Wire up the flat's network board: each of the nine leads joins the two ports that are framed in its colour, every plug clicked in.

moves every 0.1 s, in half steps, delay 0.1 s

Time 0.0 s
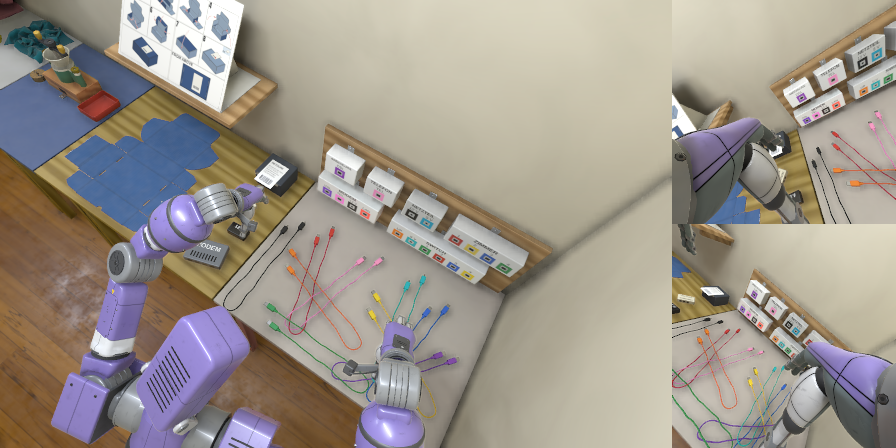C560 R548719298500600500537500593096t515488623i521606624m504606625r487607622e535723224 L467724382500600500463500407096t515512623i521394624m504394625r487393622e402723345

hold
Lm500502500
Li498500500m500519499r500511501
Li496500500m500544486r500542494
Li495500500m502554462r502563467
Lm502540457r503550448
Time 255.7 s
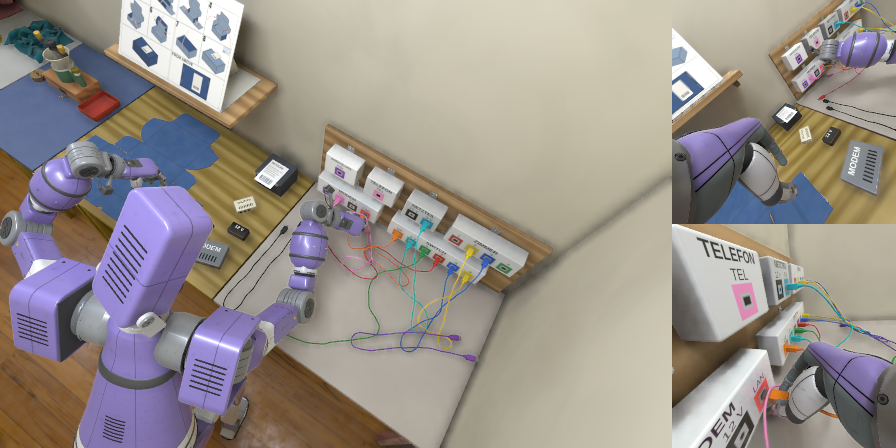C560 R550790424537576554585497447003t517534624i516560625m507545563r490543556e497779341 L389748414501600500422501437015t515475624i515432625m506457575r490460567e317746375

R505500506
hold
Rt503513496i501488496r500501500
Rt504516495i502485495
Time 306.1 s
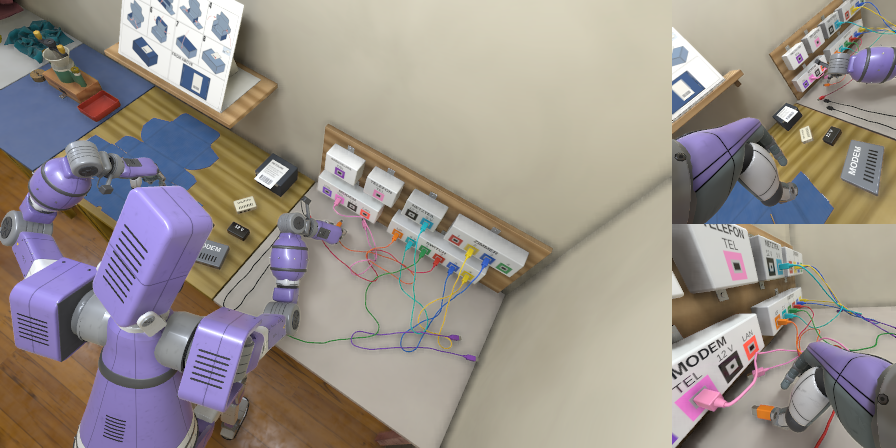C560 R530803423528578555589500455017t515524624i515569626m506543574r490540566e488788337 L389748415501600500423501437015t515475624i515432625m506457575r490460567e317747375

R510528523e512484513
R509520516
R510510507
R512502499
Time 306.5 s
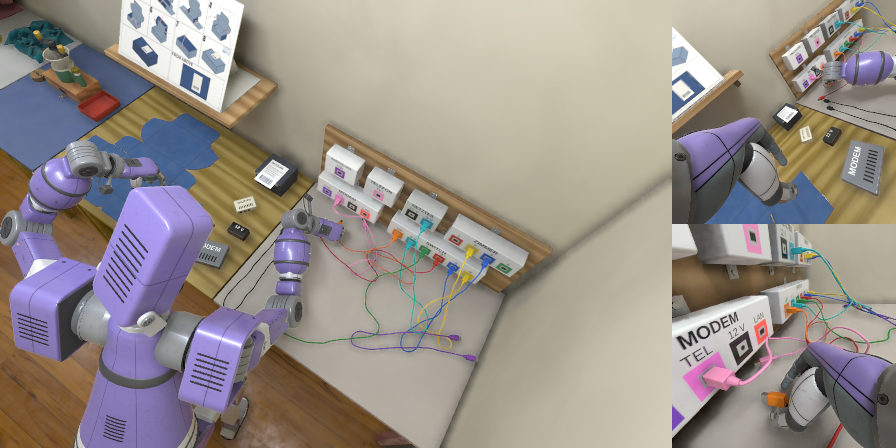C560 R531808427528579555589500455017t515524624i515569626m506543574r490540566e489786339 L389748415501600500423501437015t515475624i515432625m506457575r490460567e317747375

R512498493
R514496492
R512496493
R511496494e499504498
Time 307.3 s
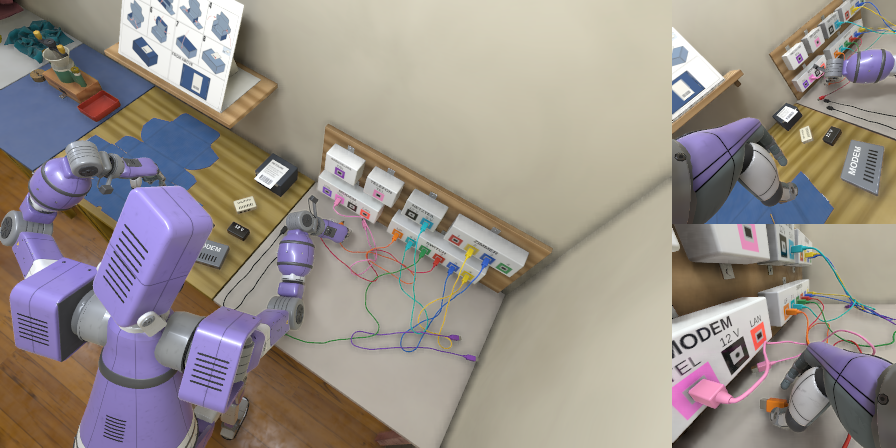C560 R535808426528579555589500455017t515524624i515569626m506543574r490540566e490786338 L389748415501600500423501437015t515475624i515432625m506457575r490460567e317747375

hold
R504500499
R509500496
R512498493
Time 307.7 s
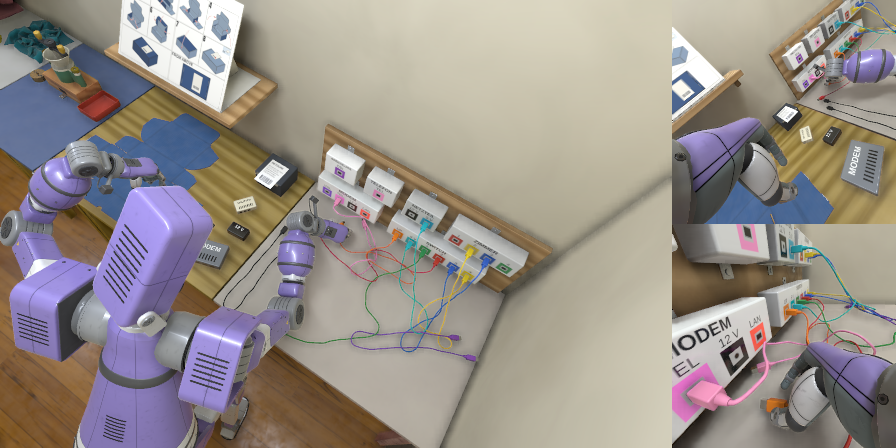C560 R536808425528579555589500455017t515524624i515569626m506543574r490540566e491786337 L389748415501600500423501437015t515475624i515432625m506457575r490460567e317747375

R512498493
R511498494
R506498495
R499492498t501501501
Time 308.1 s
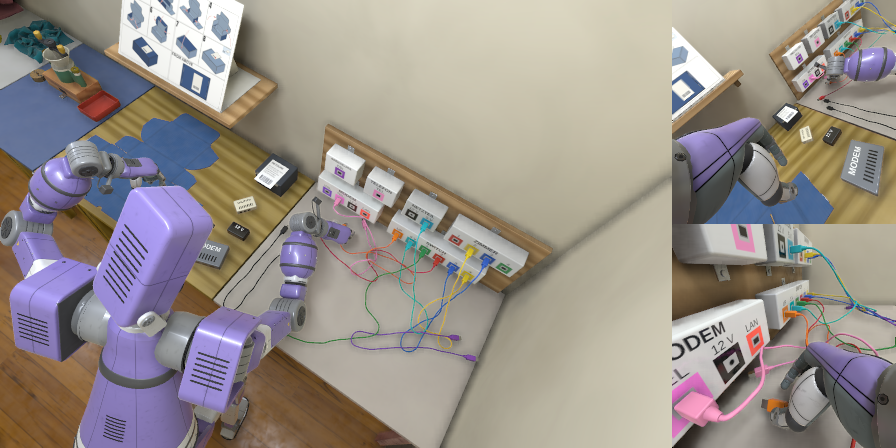C560 R538808424528579555589500455017t515524624i515569626m506543574r490540566e492787336 L389748415501600500423501437015t515475624i515432625m506457575r490460567e317747375

R491488504
R486488508
R484492509
hold
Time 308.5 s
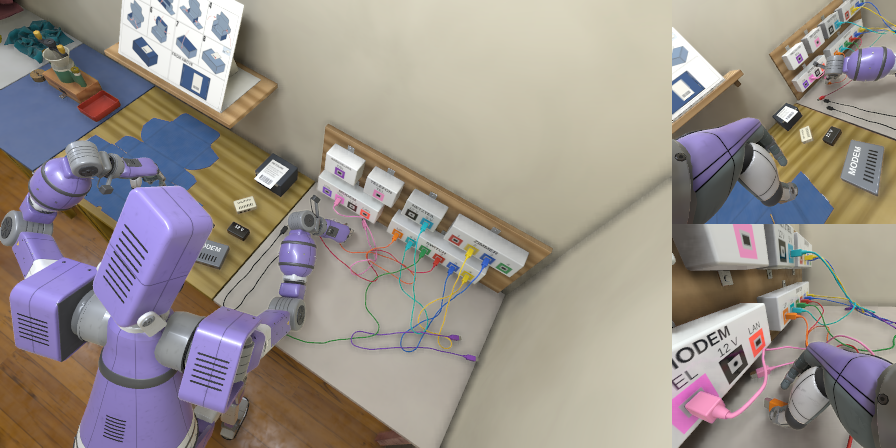C560 R536806425528579555589500455016t515525625i515569626m506543574r490540566e491786338 L389748415501600500423500437015t515475624i515432625m506457575r490460567e317747375

hold
hold
hold
hold
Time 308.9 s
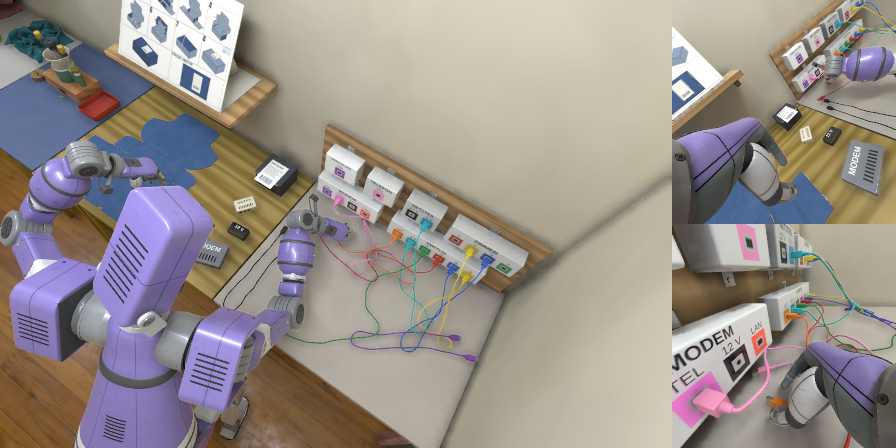C560 R536805426528579555589500455016t515525625i515569626m506543574r490540566e491786338 L389748415501600500423501437015t515475624i515432625m506457575r490460567e317747375

R498506501497508502500
R497510502492516503500
R496514505489520506500
R496514505489520506500
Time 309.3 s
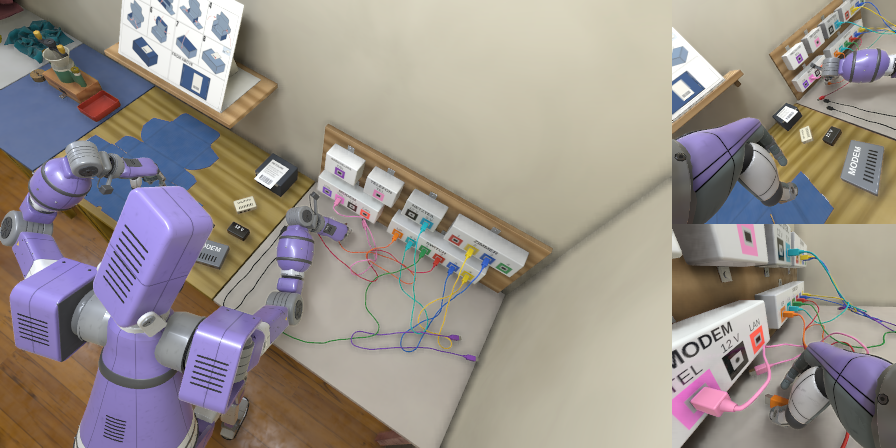C560 R535807426531582549585500447016t515525625i515569626m506543574r490540566e488783343 L389748415501600500423500437015t515475624i515432625m506457575r490460567e317747375

R497514502492520506500
R497512502492518506500
hold
R498502501498504501500
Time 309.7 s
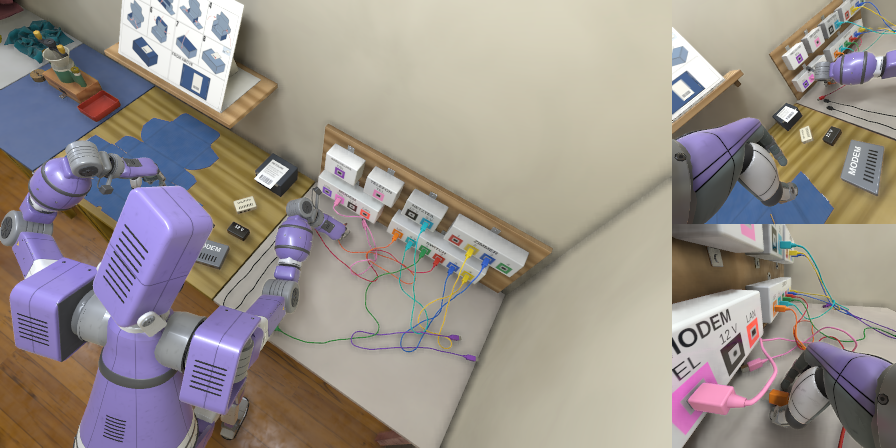C560 R535810426533585541578500438016t515525625i515569626m506543574r490540566e486778349 L389748415501600500423501437015t515475624i515432625m506457575r490460567e317747375

hold
R500500500t500506500i500494500
hold
Rt499506500i500494500
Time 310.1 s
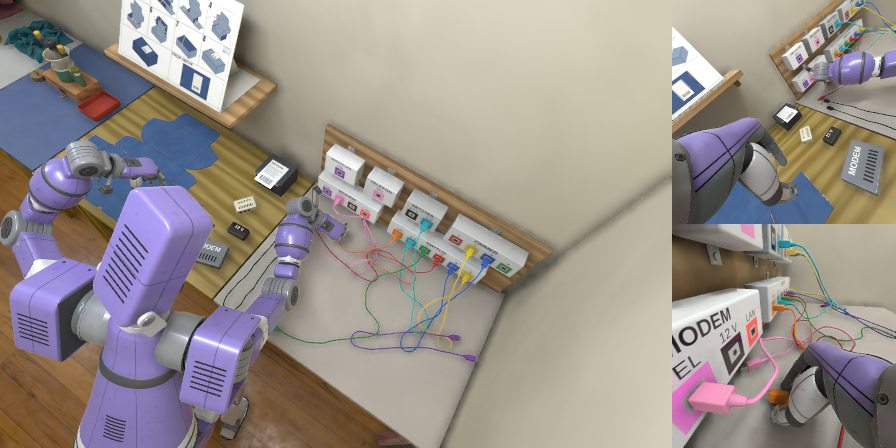C560 R535810426533585541578500437012t516528625i515567626m506543574r490540566e486778349 L389748415501600500423501437015t515475624i515432625m506457575r490460567e317747375

Rt499506500i500494500
Rt500506500i501494500
Rt500506499i501493499
Rt501505498
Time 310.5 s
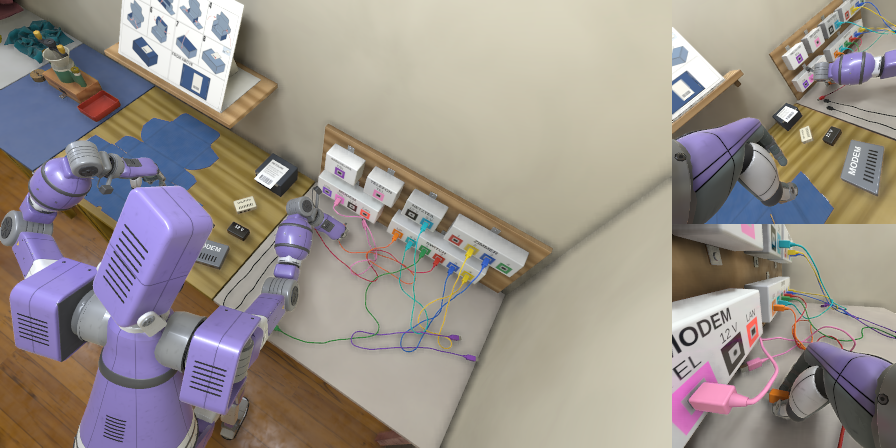C560 R535810426533585541578500437003t515534625i516560627m506543574r490540566e486778349 L389748415501600500423501437015t515475624i515432625m506457575r490460567e317747375

Rt501511496i501489496m500500498r500500498
Rt502517494i503484494m500500497r500500497
Rt502517494i503483494m500500497r500500497
Rt502518494m500500497r500500497
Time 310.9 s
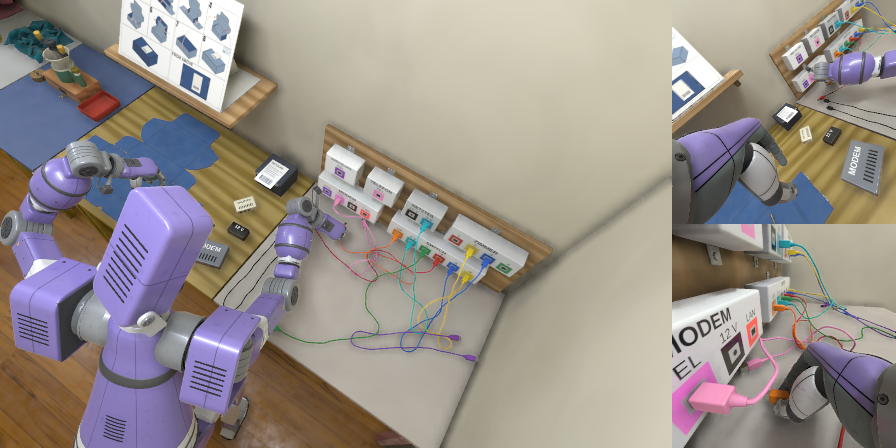C560 R535810426533585541578500437002t514534624i516558626m506544571r490540563e486778349 L389748415501600500423501437015t515475624i515432625m506457575r490460567e317747375

Rm500500497r500500497
Rt503517494m500500497r500500497
Rm500500497r500500497
R501500502
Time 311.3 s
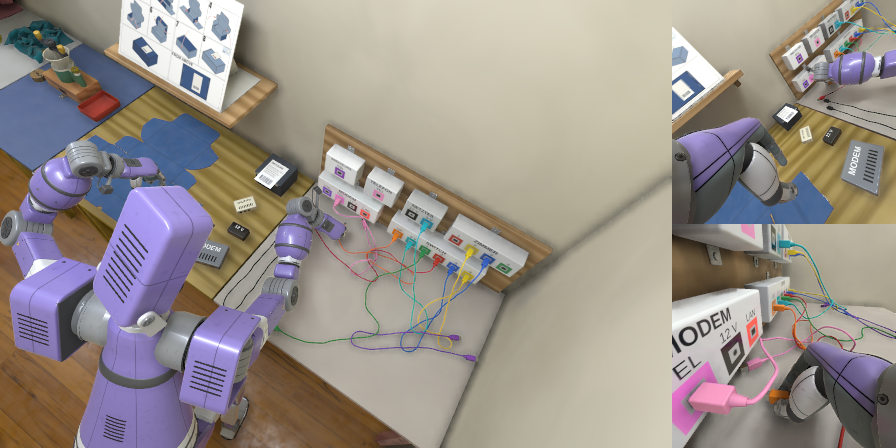C560 R535810426533585541578500437002t514535624i516558626m507544568r490540560e486778349 L389748415501600500423501437015t515475624i515432625m506457575r490460567e317747375

Rm500500497r500501497
R498496497
R494492492m500500497
R488482481m500501498r500501499
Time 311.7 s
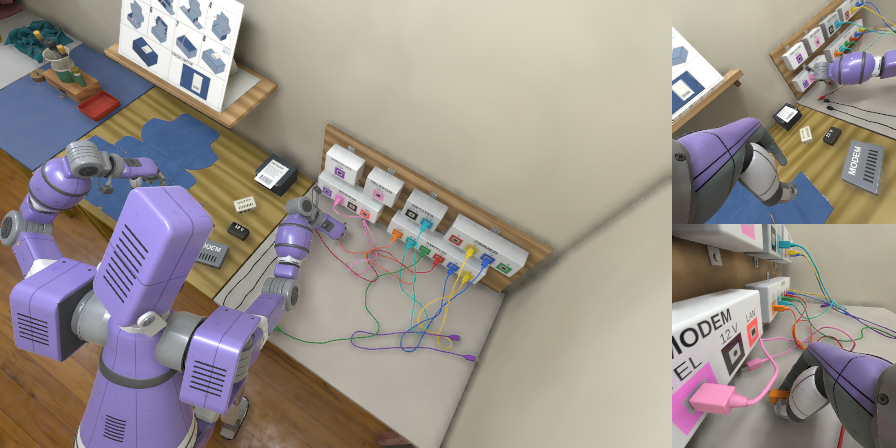C560 R534809426533585541578500437002t514535624i516558626m507544565r490541557e486779349 L389748415501600500423501437015t515475624i515432625m506457575r490460567e317747375

R483468470
R477458462
R473452458
R478460464
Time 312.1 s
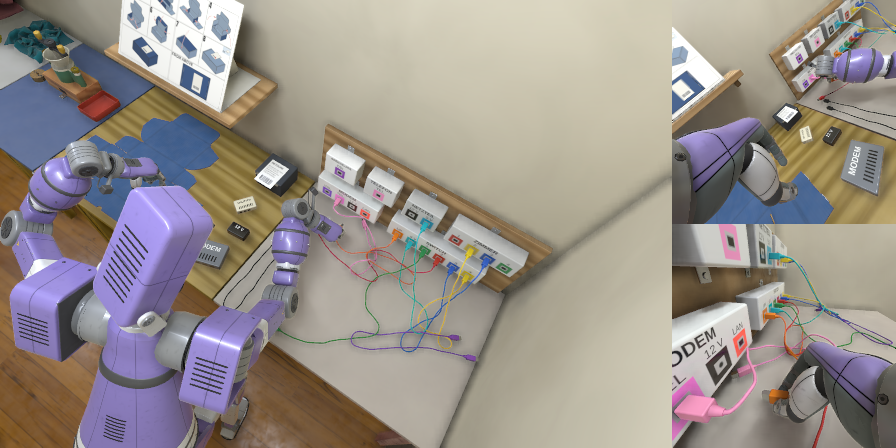C560 R530801419533585541578500437002t514535624i516558626m507545563r490542556e486784344 L389748415501600500423500437015t515475624i515432625m506457575r490460567e317747375

R488480481
hold
hold
hold
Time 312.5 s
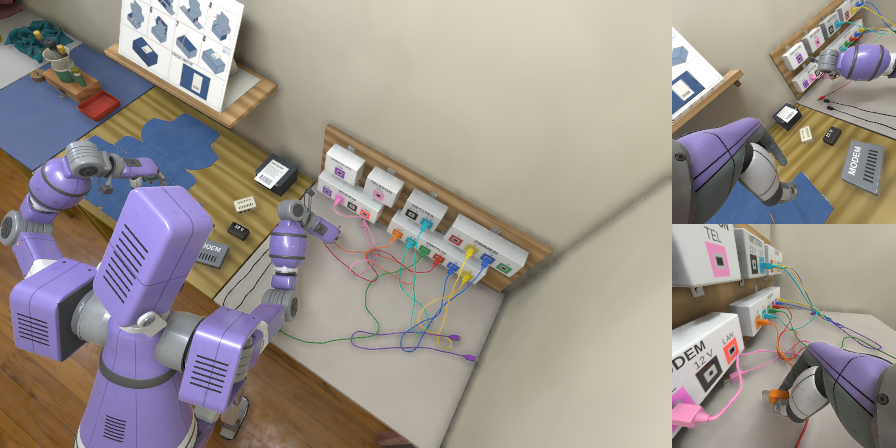C560 R528799416533585541578500437002t514535624i516558626m507545563r490542556e486785343 L389748415501600500423500437015t515475624i515432625m506457575r490460567e317747375

R506486498502500509500t505524490i504477490r500501500
R511472494505500516500t505527488i504474488e516488505
R514472495507502520500t505528488
R512482496507502520500i504473487
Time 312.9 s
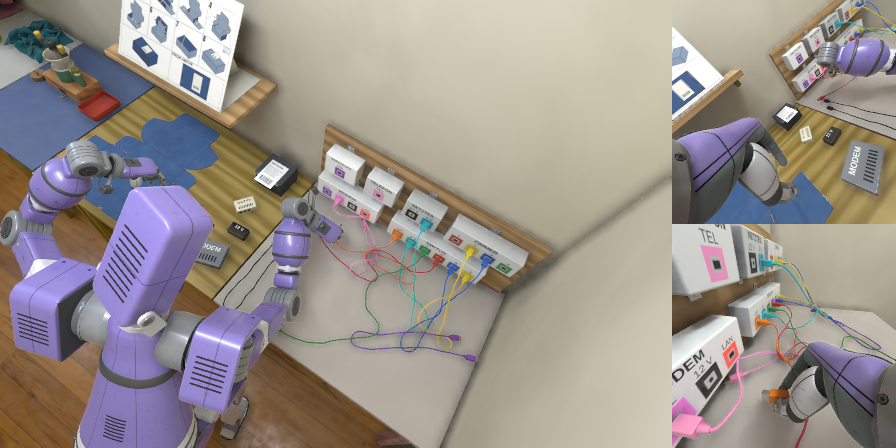C560 R530795415525587543577509437001t515536624i518559626m507545563r490543556e488783343 L389748415501600500423501437015t515475624i515432625m506457575r490460567e317747375

R512488499508502521500
R512488499508500521500
R516488498512500526500
R520488497516502531500t507527488m500500499
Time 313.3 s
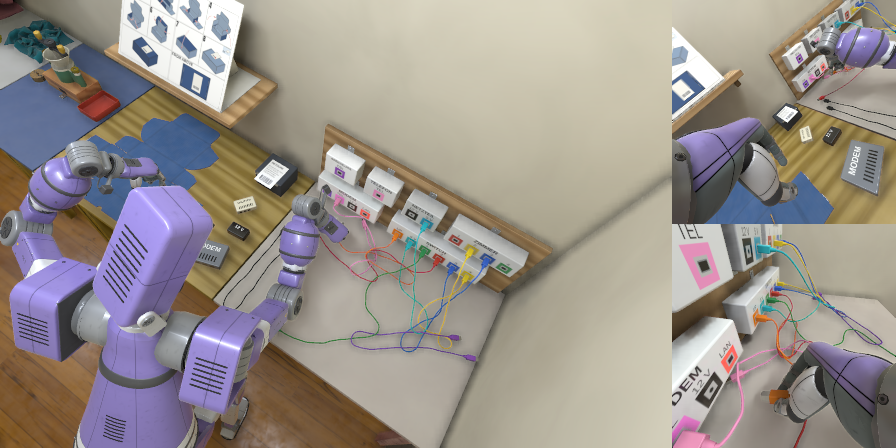C560 R531793415513587548575523438001t514536624i517558626m507545563r490543556e489781344 L389748415501600500423501437015t515475624i515432625m506457575r490460567e317747375

R522490496518502537500
R520492497519502536500
R522494499521502534500
R522496499522502533500
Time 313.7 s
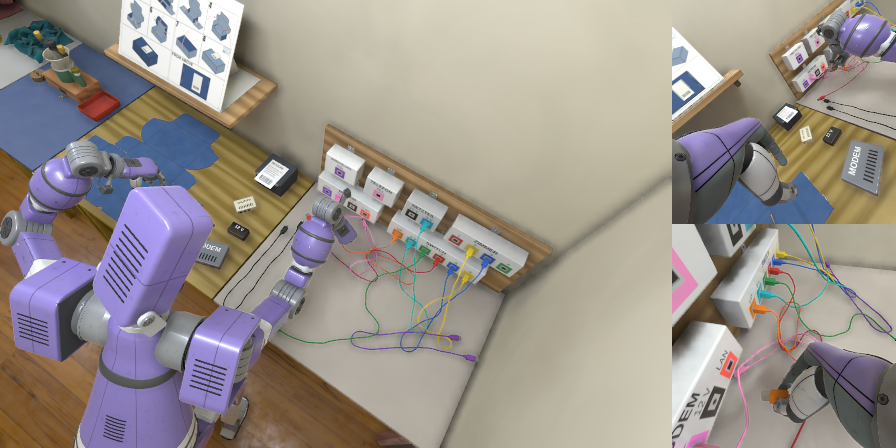C560 R536790415491579560563551442001t514536624i517558626m507545562r490543556e491779346 L389748415501600500423501437015t515475624i515432625m506457575r490460567e317747375

R522498499522504533500e519494496
R522500499524504532500e529496486
R522500499526504531500t508527488e525498486
R523502500526504531500
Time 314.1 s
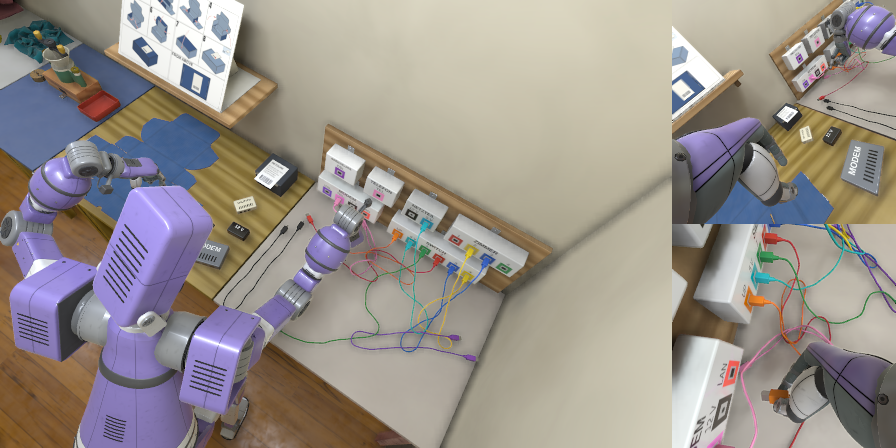C560 R539789416477566571549571450001t515536624i517558626m507545562r490543556e495778345 L389748415501600500423501437015t515475624i515432625m506457575r490460567e317747375

R521504502527506530500
R521504504529506528500
R519508506529506528500e508504491
R522508506530506527500e517506482
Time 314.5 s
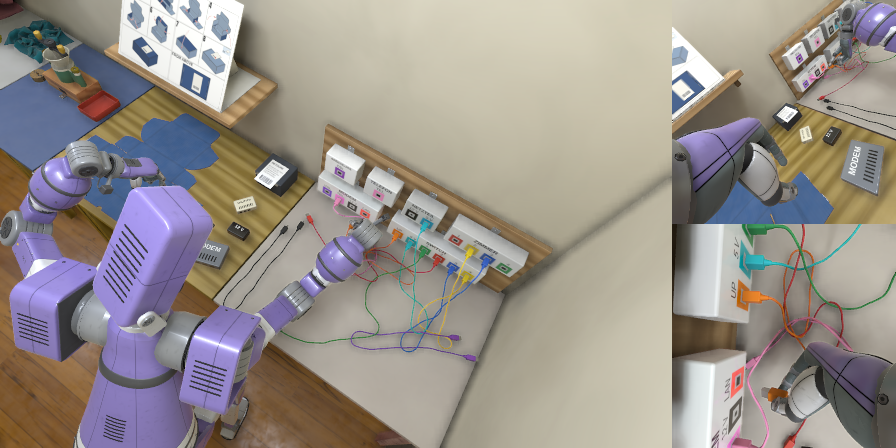C560 R543789417468544584530588465001t518535624i517558626m507545562r490543556e496778344 L389748415501600500423501437015t515475624i515432625m506457575r490460567e317747375

R523510508528508524500t503528488e514506482
R522510509526508521500
R520512513519506516500
R518512517514504512500
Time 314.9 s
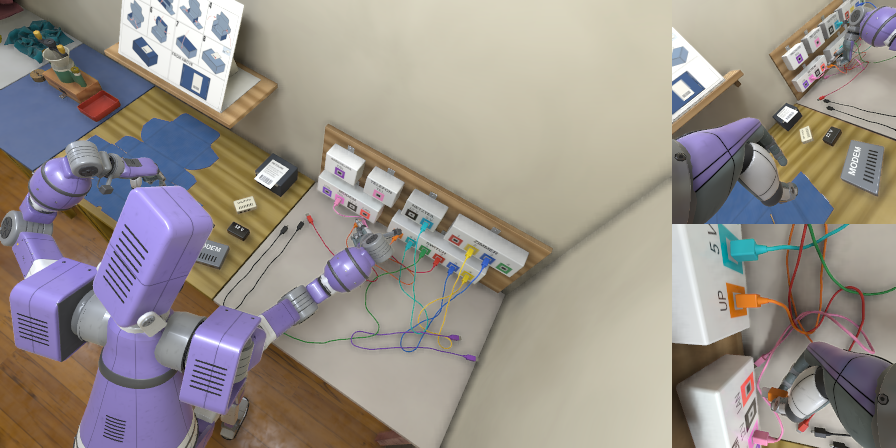C560 R548791419466520592512598483001t518535624i517558626m507545562r490543556e499778341 L389748415501600500423501437015t515475624i515432625m506457575r490460567e317747375

R512508513508502507500
hold
hold
hold
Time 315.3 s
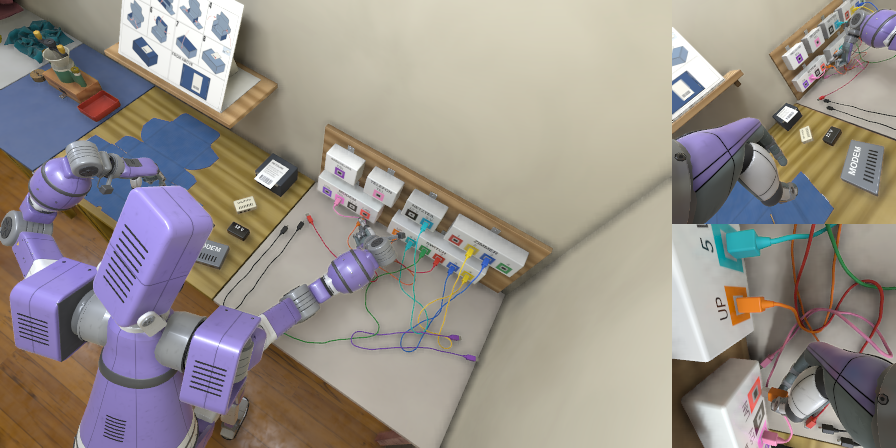C560 R549792421467516593508599486001t518535624i517558626m507545562r490543556e500777342 L389748415501600500423500437015t515475624i515432625m506457575r490460567e317747375

hold
R501500502502498496500t502528488
R501500504506496491500
R501502504506496488500
R501502504506496488500
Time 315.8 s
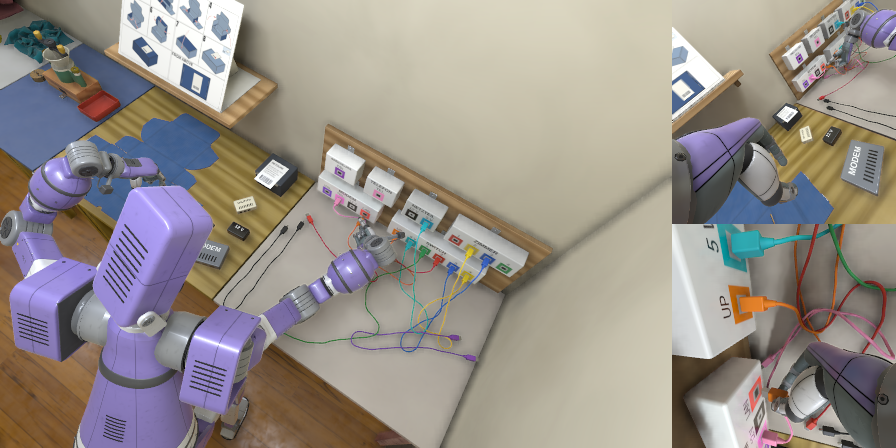C560 R549792421466516593512599488001t518535624i517558626m507545562r490543556e500777341 L389748415501600500423501437015t515475624i515432625m506457575r490460567e317747375

R501502504506494488500
R501502504504494489500
R504502505
R505500506502500499500
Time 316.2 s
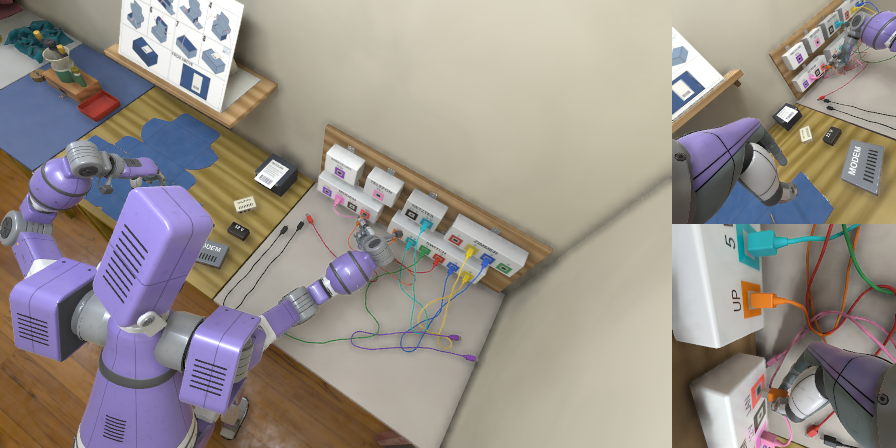C560 R550792423464515592521597492001t517535624i517558626m507545562r490543556e500779340 L389748415501600500423501437015t515475624i515432625m506457575r490460567e317747375

R505500506
R505500506
R505500506
R503500508
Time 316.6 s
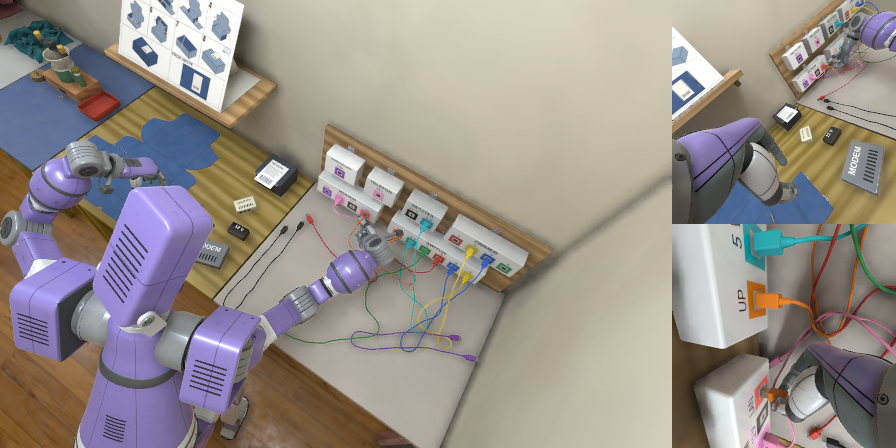C560 R550792424464514592521598493001t517535624i517558626m507545562r490543556e500778341 L389748415501600500423501437015t515475624i515432625m506457575r490460567e317747375

hold
hold
hold
hold
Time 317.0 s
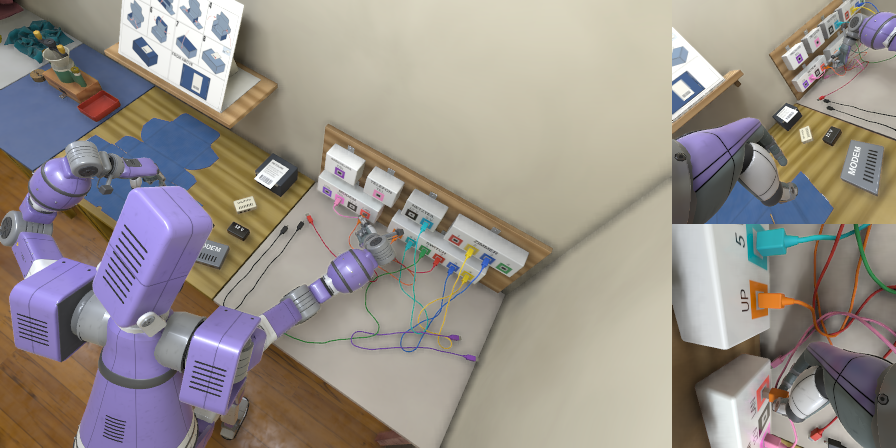C560 R551792424464515592521598493001t517535624i517558626m507545562r490543556e501777341 L389748415501600500423501437015t515475624i515432625m506457575r490460567e317747375

hold
R504496505t504532485i505469484
R506494511t504533485i506468483
R507494512t504533484
R508494514t505533484
R509492516t504533484i507467482
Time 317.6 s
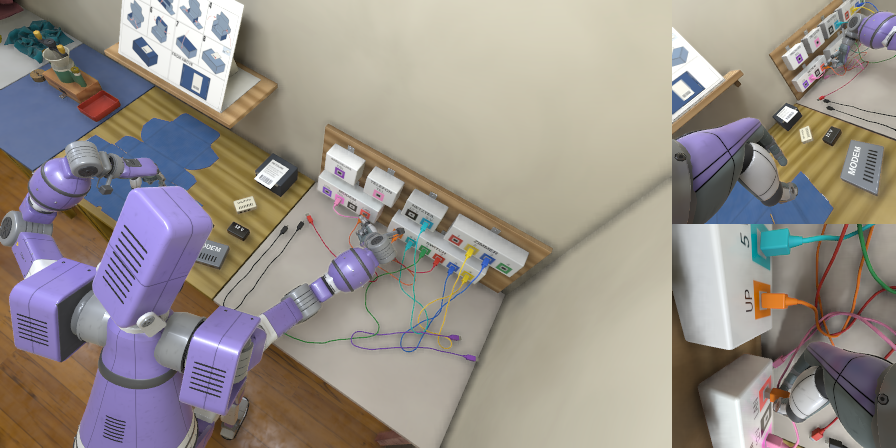C560 R552792425464515592521598493001t516536624i516558626m507545562r490543556e502775342 L389748415501600500423501437015t515475624i515432625m506457575r490460567e317747375

R508494514502500499500
R507492512
hold
hold
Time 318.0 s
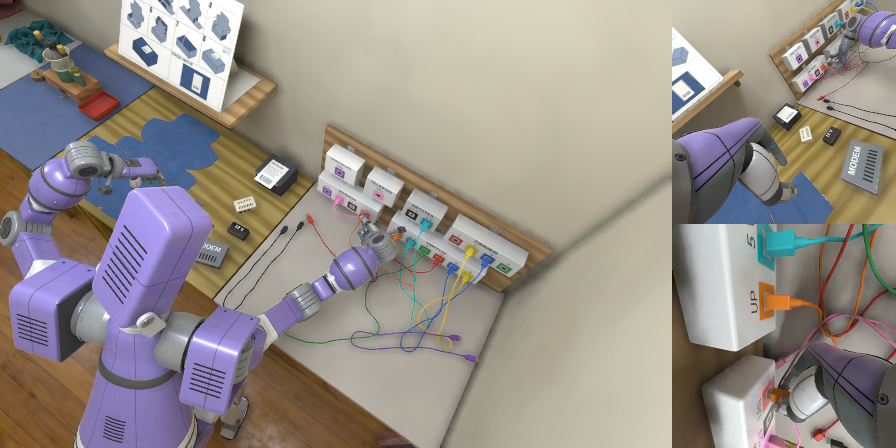C560 R552792426463515592521598492000t514536624i516559626m507545562r490543556e502775342 L389748414501600500423501437015t515475624i515432625m506457575r490460567e317747375

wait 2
R502494506t505529487i506469485m500500501
R498496501t503515494i503483493m500500502r500498504
R498496501t501498499i500500498m500499507r500497507
R498496501503502500500t501492501i500506500m500499510r500499506
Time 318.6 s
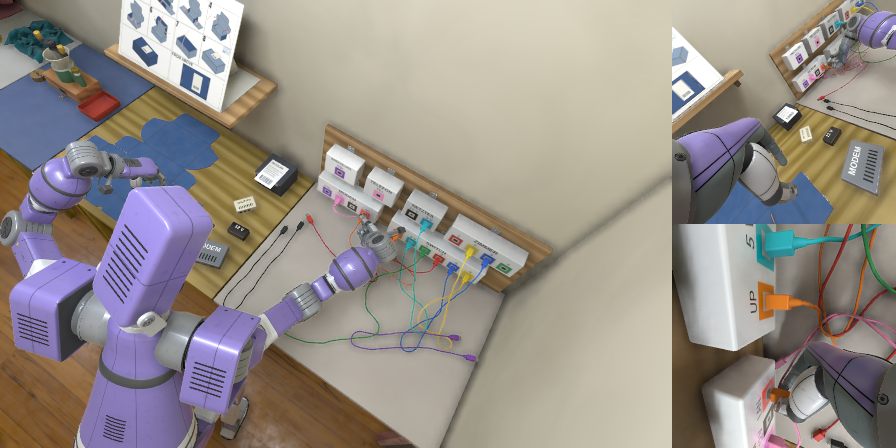C560 R552792426463515592521597493002t515535624i516560625m507544565r490541560e502775342 L389748415501600500423501437015t515475624i515432625m506457575r490460567e317747375

R495500496504508505500t501491501i500507500r500499506
R493504490506516511500i499506500m499500505
R490506487507520512500t500497500i499502500
R490504487508520514500t499500500i500499500e472530486
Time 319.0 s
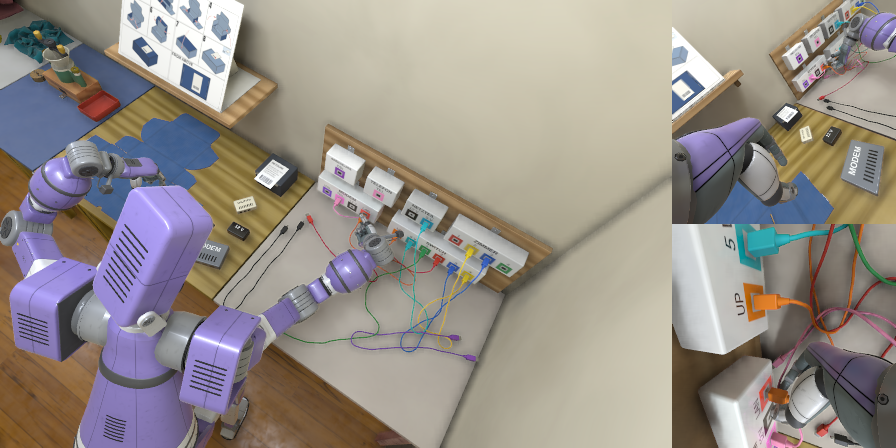C560 R551792424472509595515599495013t515527625i515567625m506544574r490540566e497779341 L389748415501600500423500437015t515475624i515432625m506457575r490460567e317747375

R490506487506520515500t500501500e477532480
R490506487506522515500i500499500e481532474
R489506488506522515500e480532473
R490504490507518512500e484526475
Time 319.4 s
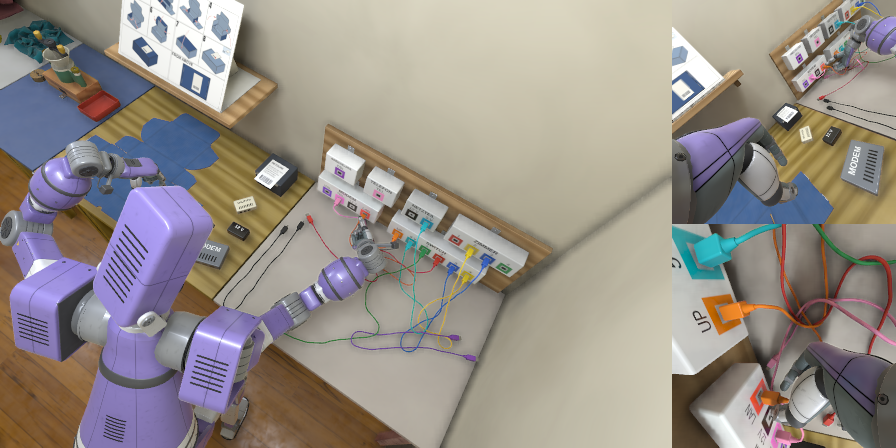C560 R549792422486503599503600498012t515528625i515566625m506544574r490540566e493786337 L389748415501600500423501437015t515475624i515432625m506457575r490460567e317747375

R495502494504512509500e491516484
R499500498502504503500
R500500500
hold
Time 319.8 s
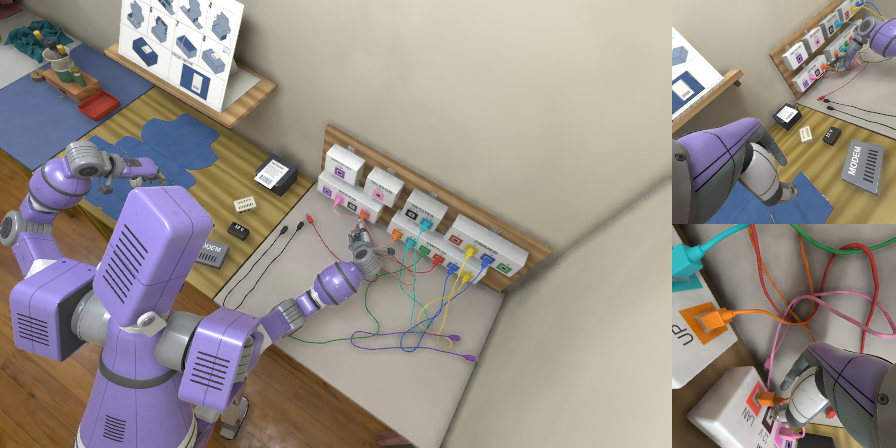C560 R549793421491500600500600500012t515528625i515566625m506544574r490540566e492788334 L389748415501600500423500437015t515475624i515432625m506457575r490460567e317747375

hold
R500496500
R500494500t500503500i500497500e508502491
R500494500t500505500i500495500e512504486
Rt500505500i500495500e510504487
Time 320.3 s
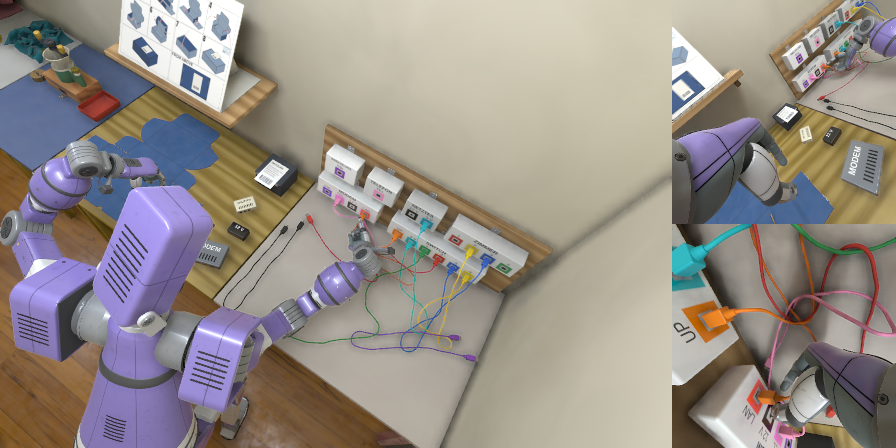C560 R549792421491500600500600500008t515530625i515564626m506544574r490540566e493788333 L389748415501600500423501437015t515475624i515432625m506457575r490460567e317747375

Rt500505500i501494500
Rt500505500i501494500
Rt500505500i501494500
Rt499505500i500494500
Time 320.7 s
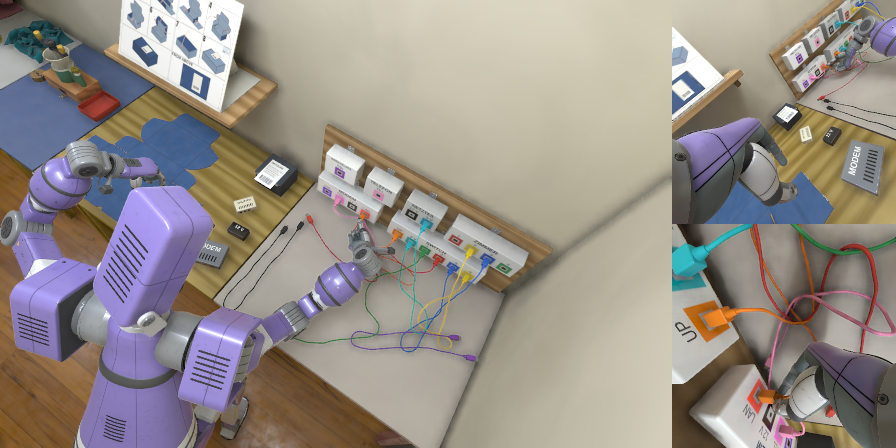C560 R549792421491500600500600500000t515536625i516557626m506544574r490540566e494789332 L389748415501600500423501437015t515475624i515432625m506457575r490460567e317747376

Rt500501499i500498499
Rt501511496i502488495m500500499r500500499
Rt503521491i504479490m501500497r500500497
Rt503528487i505473486
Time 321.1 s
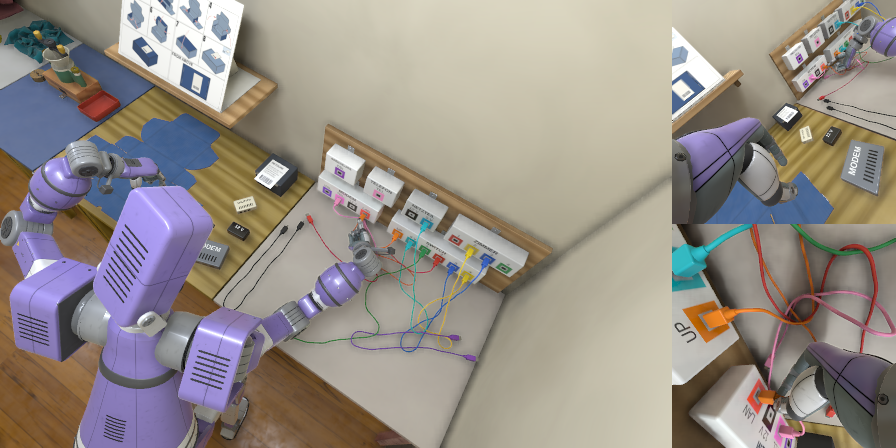C560 R549792421491500600500600500000t515538624i516555625m506544573r490540565e494789332 L389748415501600500423501437015t515475624i515432625m506457575r490460567e317747376

Rm500500497r500500497e504500492
Rm500500497r500500497
Rm500500497
Rm500500497r500500497
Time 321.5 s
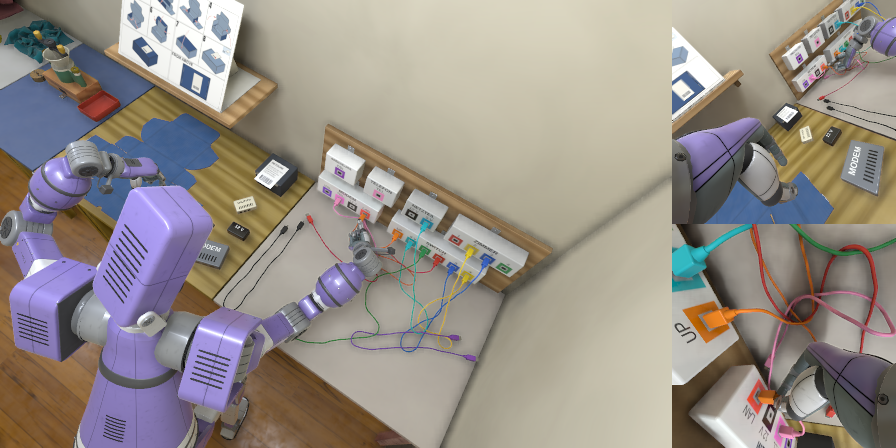C560 R549792421491500600500600500000t515539624i517555625m507544568r490540561e494788331 L389748415501600500423500437015t515475624i515432625m506457575r490460567e317747375

hold
Rm500500497r500501497
R502500503
R504498505m500500497
R505498506r500501499
R507496510
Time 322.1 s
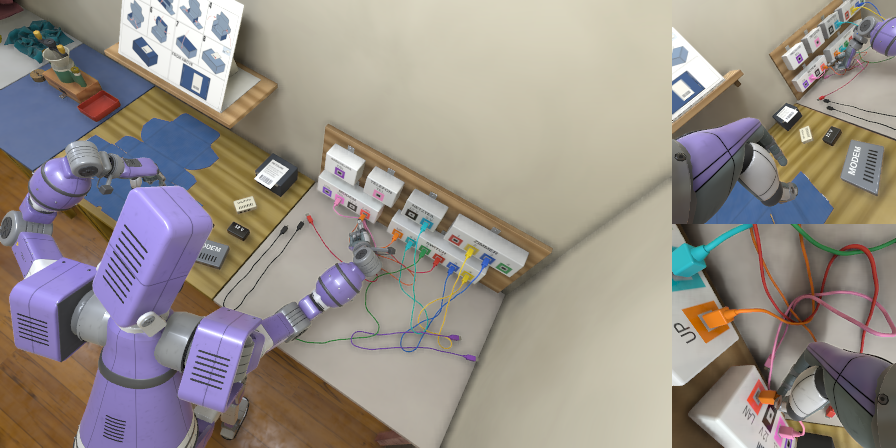C560 R549792421491500600500600499000t515539624i517555625m506544564r490541557e495788332 L389748415501600500423501437015t515475624i515432625m506457575r490460567e317747375

R508496511m500501498r500501499
R510494513
hold
R507496512
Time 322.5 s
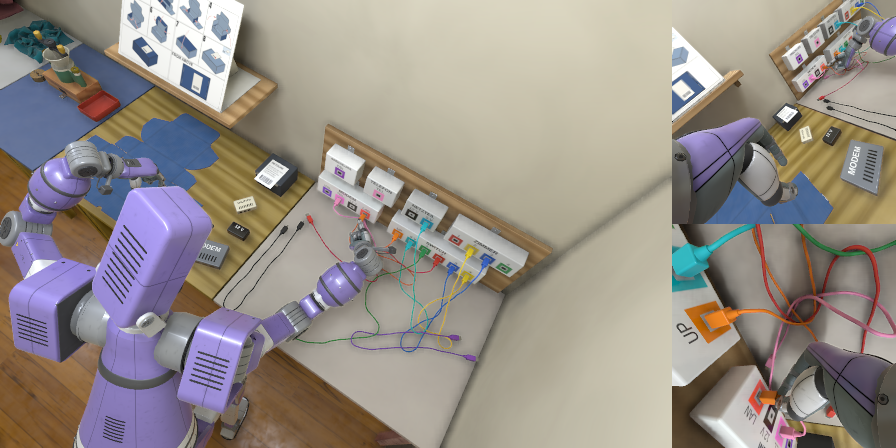C560 R550792421490501600499600499000t513539623i516555625m507545562r490542556e495787332 L389748414501600500423501437015t515475624i515432625m506457575r490460567e317747375

hold
hold
hold
R501502502500500500500
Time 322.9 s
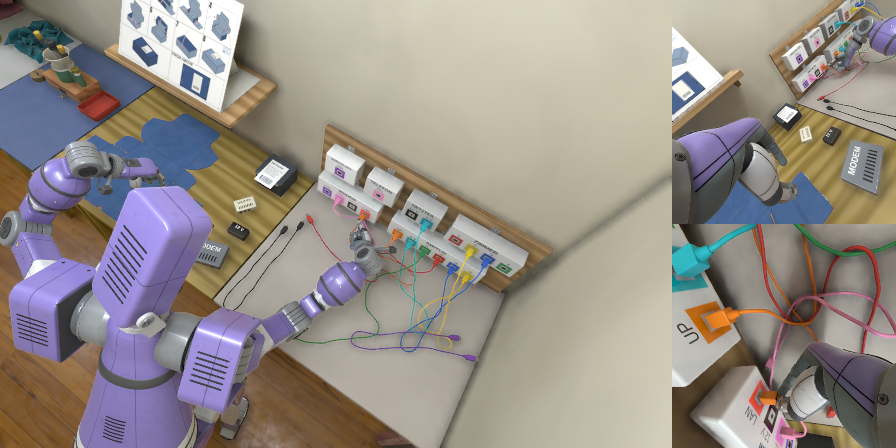C560 R550792421490501600499600499000t513539623i516555625m507545562r490542556e495787332 L389748414501600500423501437015t515475624i515432625m506457575r490460567e317747375

hold
hold
hold
hold
R500500500500500500500
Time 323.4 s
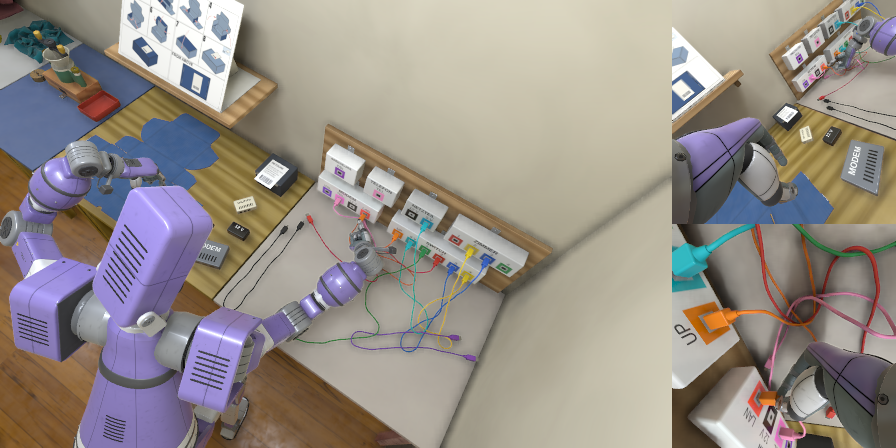C560 R549792421490501600499600498000t513539623i517554625m507545562r490542556e495788332 L389748415501600500423501437015t515475624i515432625m506457575r490460567e317747375

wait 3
R501500502r500501500
R503496508502500499500t504519492i503481491m500500502r500500501
R505492514503502498500t502503498i500497497m500500504r500499505
R507492512t502491501i498509500m500497508r500498508
Rt502488501i498511500m500499506r500500507
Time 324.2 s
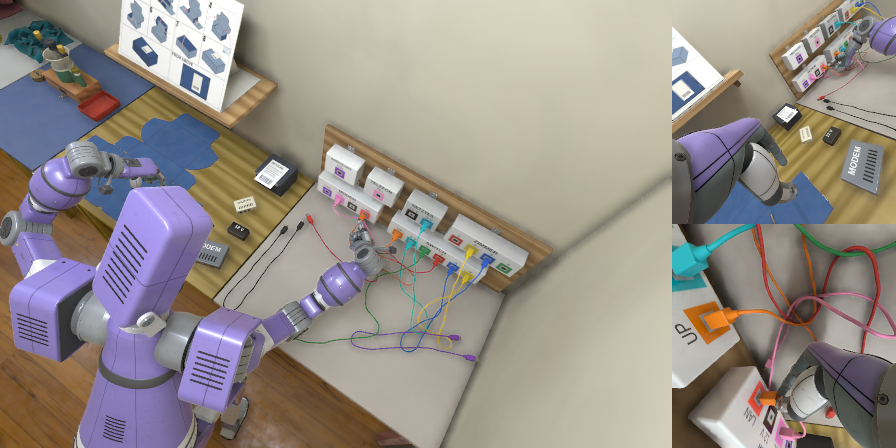C560 R550792422490501600499600499000t513539623i517555625m507545564r490542558e495787332 L389748414501600500423501437015t515475624i515432625m506457575r490460567e317747375

R504496509t502488501i499511501r500499505
Rt500495501m500500502
Rt500499500i500501500m500500502
Rt500501500i500499500m500500502
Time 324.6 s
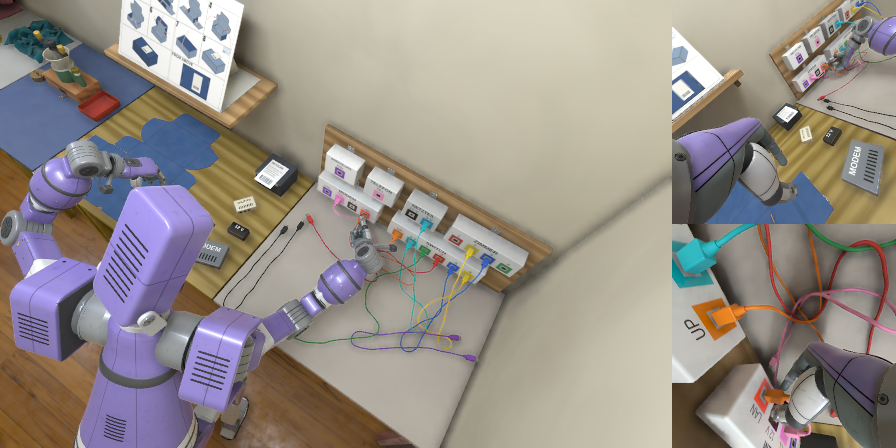C560 R550791423491500600500600500014t515527625i515568625m507543571r490540566e496787333 L389748415501600500423500437015t515475624i515432625m506457575r490460567e317747375

R498504497m500500502
R495506494m500500502
R493506490i500499500
R493506490
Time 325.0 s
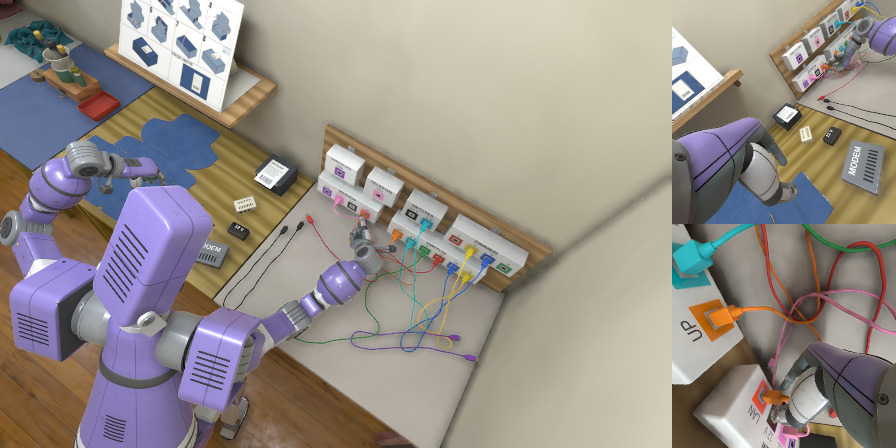C560 R550792422491500600500600500012t515528624i515567625m507543573r490540566e495788332 L389748415501600500423500437015t515475624i515432625m506457575r490460567e317747375

R495506494
hold
hold
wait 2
R498496501
